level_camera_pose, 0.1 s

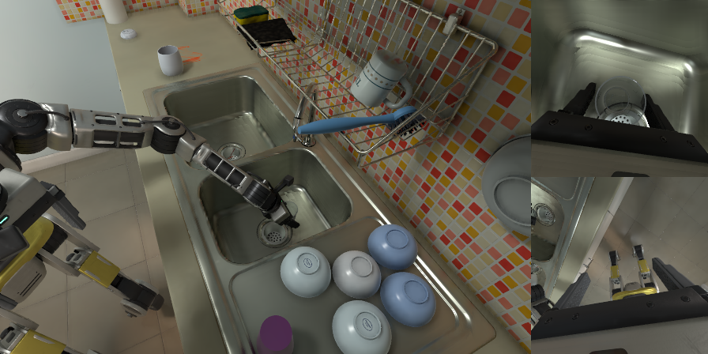R -307 372 171, 0 100 0, -35 0 -94, 110. L 72 809 521, 48 85 22, 42 0 -91, 80. Camera 1524, 0 76 64, 100 1 0
R423593293500600500465500406110 L518702380548585522542500409080

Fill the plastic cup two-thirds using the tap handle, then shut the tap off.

L517701380548585522542500409080
